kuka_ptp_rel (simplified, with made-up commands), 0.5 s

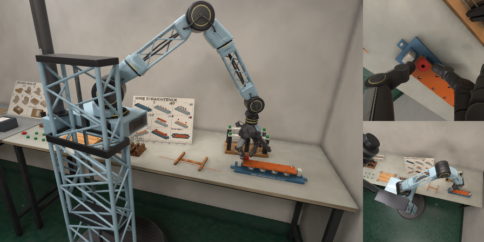R joints 58 47 -6 102 7 32 -29, 373 -596 82, 0 -1 -100, 77 -64 1, 33, tips 0 -29 176, 30 123 159, 0 28 178, -30 125 157. Torso joints 576. Base. Camera -694 -687 653, 85 38 -36, 41 -91 2

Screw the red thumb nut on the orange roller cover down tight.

PTP_REL {A1 -0.18, A2 0.14, A3 -0.24, A4 0.01, A5 0.37, A6 -0.10, A7 0.68}
GRIP(9.3)
SET_thumb({thumb_x 0.0, thumb_y 2.9, thumb_z 0.0})
SET_middle({middle_x 0.0, middle_y -4.7, middle_z -0.8})
